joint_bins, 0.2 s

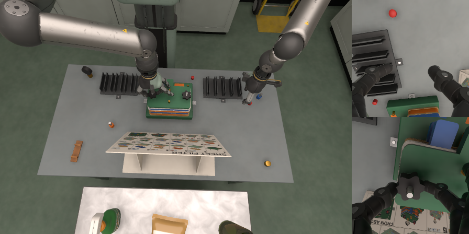R joints 93 6 -111 112 -70 -5 90, 371 19 155, 0 0 -100, -26 96 0, 31, tips 0 -26 144, 23 78 145, 0 23 146, -23 84 143. L joints 100 84 -119 120 -72 -9 -69, 362 435 155, 0 0 -100, 97 -23 0, 51, tips 0 35 145, 23 -103 129, 0 -33 146, -23 -102 130. Torso joints 865. Base. Camera 777 113 906, -37 1 -93, -2 100 3

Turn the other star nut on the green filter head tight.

125 129 130 127 125 127 212 33 128 128 128 128 128 128 128 128 128 128 128 128 127 128 128 128 129 128 128 103 128 128 128 128 128 128 128 128 128 128 128 128 129 128 128 128
